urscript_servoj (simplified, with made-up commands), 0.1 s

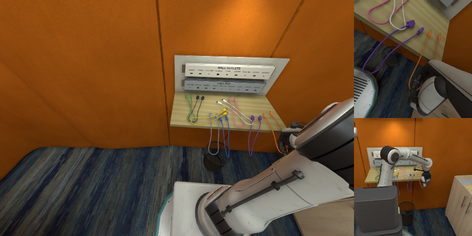R joints 55 7 111 -11 61 -64, 328 -380 834, -46 1 -89, 87 -19 -46, 0, tips 24 58 155, 27 75 157, 10 64 89, -14 61 79, -31 60 72. Torso joints 353. Base. Camera 19 160 1419, 67 5 -74, 7 -100 0
servoj([0.9577, 0.1279, 1.9397, -0.1973, 1.0561, -1.1238])
rq_move(255)
set_thumb([0.024, 0.058, 0.155])
set_index([0.027, 0.075, 0.157])
set_middle([0.010, 0.064, 0.089])
set_ring([-0.014, 0.061, 0.079])
set_little([-0.031, 0.060, 0.072])
set_torso([0.353])
set_base([0.000, 0.000, 0.0000])

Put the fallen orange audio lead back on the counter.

servoj([0.9569, 0.1301, 1.9536, -0.1877, 1.0292, -1.1192])
set_thumb([0.025, 0.067, 0.150])
set_index([0.028, 0.065, 0.152])
set_middle([0.010, 0.063, 0.089])
set_little([-0.030, 0.059, 0.072])
set_base([0.000, 0.000, 0.0004])
